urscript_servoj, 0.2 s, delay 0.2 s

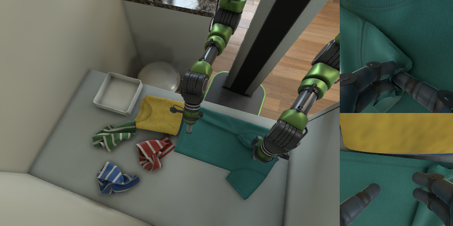R joints 0 6 92 13 -60 160, 571 -203 59, 0 0 -100, -96 -30 0, 40, tips 0 -29 146, 12 28 146, -12 28 147. L joints -14 17 75 -6 -72 -163, 545 99 29, -34 -1 -94, 94 3 -34, 0, tips 0 5 141, 12 -8 144, -12 -7 144. Torso joints 718. Base. Camera 829 -139 831, -32 -20 -93, -43 90 -5
servoj([0.0078, 0.1067, 1.6098, 0.2277, -1.0532, 2.7903]) # right
rq_move(174) # right
set_thumb([0.000, -0.029, 0.146]) # right
set_index([0.012, 0.028, 0.146]) # right
set_middle([-0.012, 0.028, 0.147]) # right
servoj([-0.2511, 0.2931, 1.3064, -0.1020, -1.2617, -2.8425]) # left
rq_move(255) # left
set_thumb([0.000, 0.005, 0.141]) # left
set_index([0.012, -0.008, 0.144]) # left
set_middle([-0.012, -0.007, 0.144]) # left
set_torso([0.718])
set_base([0.000, 0.000, 0.0000])

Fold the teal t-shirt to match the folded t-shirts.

rq_move(173) # right
servoj([-0.2607, 0.2566, 1.3592, -0.1046, -1.2799, -2.8341]) # left
set_thumb([0.000, -0.014, 0.130]) # left
set_index([0.012, 0.009, 0.136]) # left
set_middle([-0.012, 0.010, 0.136]) # left
